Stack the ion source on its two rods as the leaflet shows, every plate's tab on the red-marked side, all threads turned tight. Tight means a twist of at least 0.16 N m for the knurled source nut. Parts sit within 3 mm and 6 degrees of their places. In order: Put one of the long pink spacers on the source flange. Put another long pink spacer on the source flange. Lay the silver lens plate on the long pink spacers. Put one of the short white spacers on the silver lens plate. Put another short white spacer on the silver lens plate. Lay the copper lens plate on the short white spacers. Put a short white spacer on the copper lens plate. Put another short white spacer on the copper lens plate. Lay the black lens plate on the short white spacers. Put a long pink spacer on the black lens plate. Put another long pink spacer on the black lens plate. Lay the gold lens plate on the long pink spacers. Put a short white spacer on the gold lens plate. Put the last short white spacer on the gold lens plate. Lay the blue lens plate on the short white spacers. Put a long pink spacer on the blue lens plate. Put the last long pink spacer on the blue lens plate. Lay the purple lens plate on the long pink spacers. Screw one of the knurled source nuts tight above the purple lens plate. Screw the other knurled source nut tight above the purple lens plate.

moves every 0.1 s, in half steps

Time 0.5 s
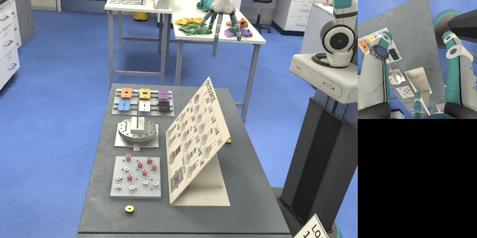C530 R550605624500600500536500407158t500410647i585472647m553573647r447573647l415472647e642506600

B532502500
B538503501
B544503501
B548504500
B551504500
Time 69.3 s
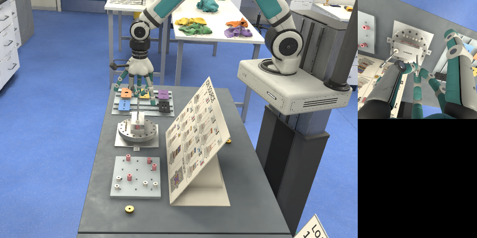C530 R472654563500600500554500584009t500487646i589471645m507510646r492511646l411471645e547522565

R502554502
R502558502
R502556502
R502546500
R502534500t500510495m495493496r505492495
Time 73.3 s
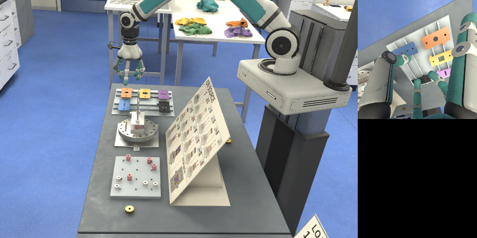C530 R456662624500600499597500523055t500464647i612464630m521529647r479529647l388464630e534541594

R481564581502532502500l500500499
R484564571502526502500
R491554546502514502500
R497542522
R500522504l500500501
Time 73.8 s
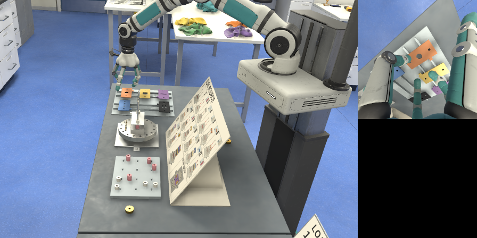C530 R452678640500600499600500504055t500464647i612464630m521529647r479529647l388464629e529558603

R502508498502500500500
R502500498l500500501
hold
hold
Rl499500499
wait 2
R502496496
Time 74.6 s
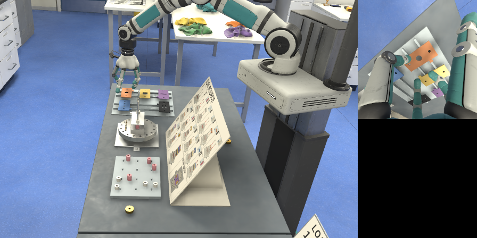C530 R452679640500600500600500504055t500464647i612464630m521529647r479529647l388464630e528559603

Rl498499498
hold
R504498498
Rl500500499
hold
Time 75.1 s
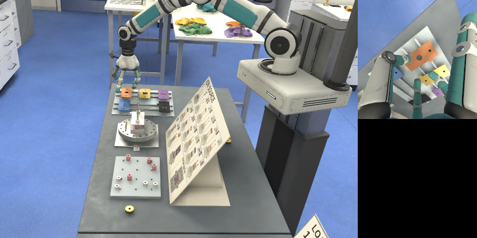C530 R452679640500600500600500504055t500464647i612464630m521529647r479529647l387463629e528559603

R502504498
R502514498l497499497
R502526498500498500500l496499496
R502534500500496500500l496499496
R502534500l496499496
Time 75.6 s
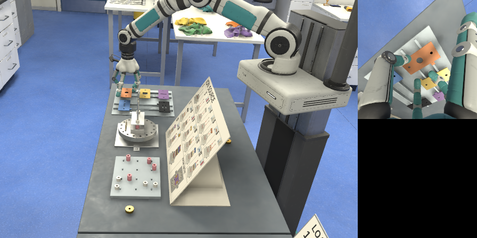C530 R452684639500600500600500505055t500464647i612464630m521529647r479529647l390464632e527562603

R504528498
R502514498500500502500l496499496
R502504498
Rl496499496
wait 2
Rt500504500i501500499m498497500r503496500l498499498
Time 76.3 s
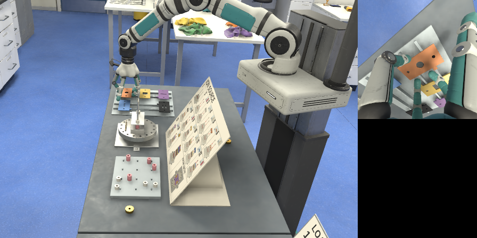C530 R452689639500600500600500506055t500464647i612464630m521529647r479529647l389464631e526565604

Rt500505500m497496500r504495500
Rt500505500
Rt500505500m497496500r504495499
Rt500506500m497496500r504495500
Ri502499498m497496500r502497500
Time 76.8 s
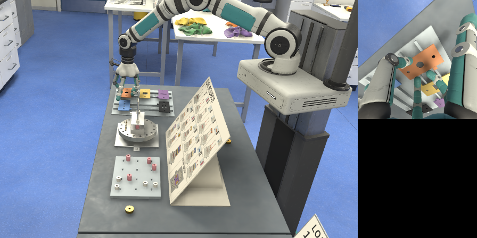C530 R452689639500600500600500506044t500470647i611464631m518525647r483524647l389464631e526565604

R504500500t500505500m497496500r500499499
Rt500505497m498497498r502495497l499499499
Rt500511495i498500501m495492496r506490495l502500501
Rt500516491i495502505m492488493r509486493l505501504
Rt500518491i492502507m492487493r509485493l506502506
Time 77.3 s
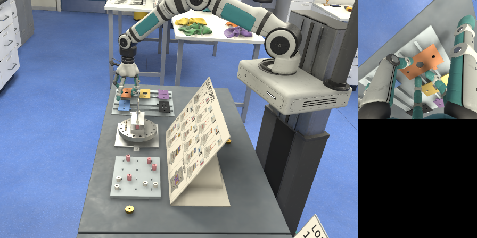C530 R452689639500600500600501506040t500472647i608465634m515524647r486524647l391464633e526565604

Ri493502505l506502505
Ri494502505l506502505
Rl506502505
Ri494502504l503501502
Ri497501502
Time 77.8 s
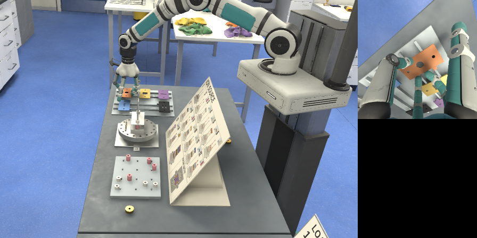C530 R452689639500600500600500506040t500472647i599468640m514524646r486524647l400467640e526565604

hold
Ri498501501l502501501
Rl503501502
hold
Ri497501502l504501502
R502490498
R502470498
R502442494500492500500l503501501
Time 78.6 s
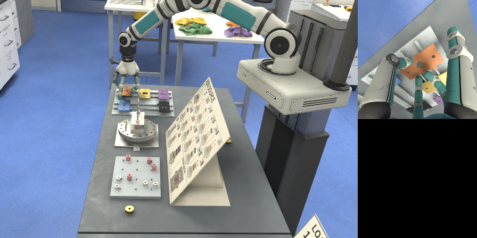C530 R452685639500600500600500506037t500472647i594470643m512522646r488524647l406469643e527563604

R507420486500476500500
R510416475500456500500t500513494r505487494l503501502
R510426463500438500500i500500499m498497499l503501501
R511438455500430500500t500487508i519494486m506508506r494508506l479494485
R508464468500454500500t500490508m504506506r496506506
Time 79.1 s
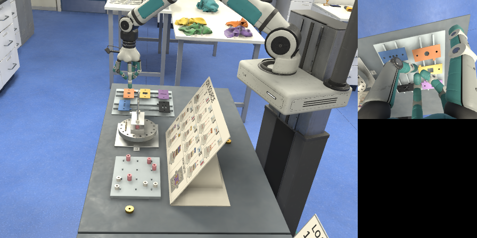C530 R454666631499600500586501552017t500484643i602467638m510514643r491512643l401468639e532548598

R505486486t500494506m503504505r497504505
Rt500502502r501499502
R502498500500500500500t500505501i502499498m498497501r502497501l497499498
Rt500505500m497497500r503496500
Rt500506500m497496500r503496500
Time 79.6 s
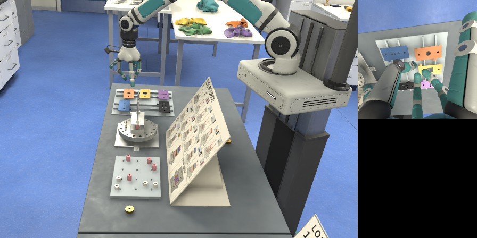C530 R455666630499600500584500554016t500485647i613463629m510514647r491512647l387463629e533546597

Rt500506500m497496500r504495500
Rt500505500m497496500r503496500
Rt500506500m497496500r504495500
Rt500506499m497495499r504494501
R504500502500504500500t500496500m500500499r499501500
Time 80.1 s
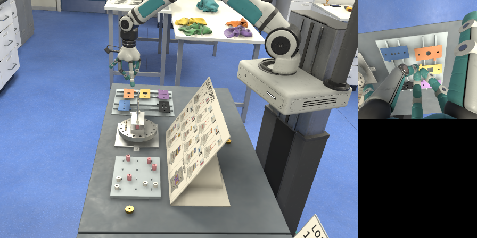C530 R455666630499600500584500554002t500493647i613463629m508509647r494507649l387464629e533546597

R504506508500514500500t500491500m502504500r495509501
R503512516500522500500t500488500m504507500r494510498
R505516518500530500500t500488500m506509500r493511499
R505518518500532500500t500488500m507510500r493510499
R505518516500532500500t500488500m507510500r493510500
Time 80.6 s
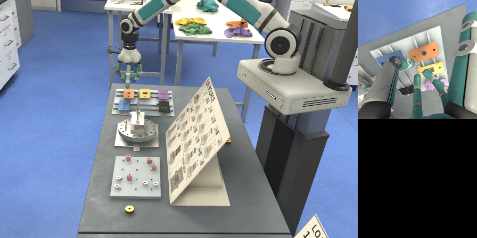C530 R455670635500600500595500532031t500476647i613463629m514519646r486519647l387464629e532549599

R505520516500534500500t500488500m507510500r492510500
R505522514500534500500t500490500m506509500r494509500
R503524512502528500500
R502526506502516500500
R502524502500506502500
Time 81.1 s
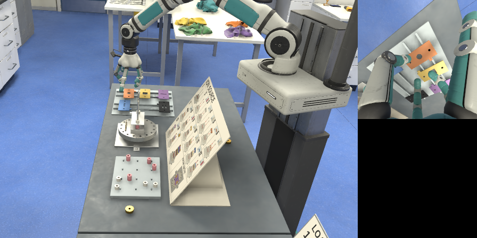C530 R455677638500600500600500509055t500464647i613463629m521529646r480529647l387464629e530555602

R504516500
R504506500500500500500
hold
R502498498
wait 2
R502508498
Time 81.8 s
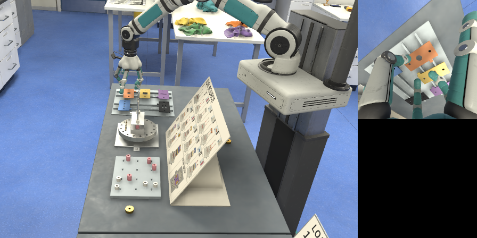C530 R455679638500600500600500509056t500464647i613463629m521529647r479529647l387464629e529556602

R502520498
R502532498
R500534498
R502530498
R502522498
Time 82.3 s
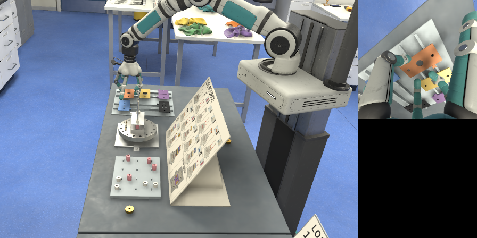C530 R455687638500600500600500509056t500464647i613463629m521529647r479529647l387464629e527561603

R502510500
hold
hold
hold
Rt500504500m498497500r502497500
R502498498t500506500m497496500r503495500
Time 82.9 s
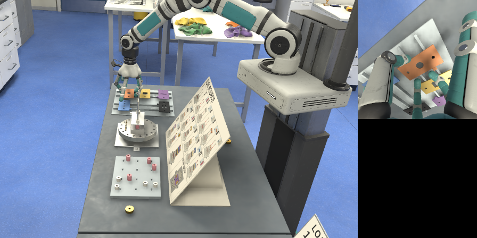C530 R455689638500600500600500509055t500465647i613463629m521529646r480529647l387464629e527563603

hold
Rt500506500m497496500r503495500
Rt500506500m497496500r503495500
Rt500506500m497496500r501499500
Rt500506500m501500500
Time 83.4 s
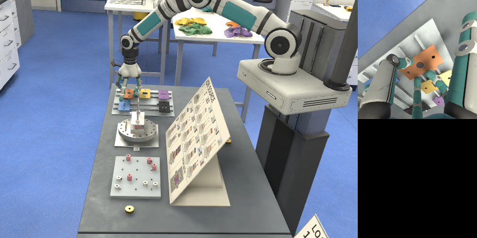C530 R455689638500600500600500509042t500473647i613463629m517525647r483525648l387464629e527562603

Rt500504497m498496498r503495497
Rt500510494i496501503m495491495r507490495l503501503
Rt500516491i494502505m491486493r510485492l506502505
Ri494502505r510485492l507502506
Ri494502505r508485493l506502505
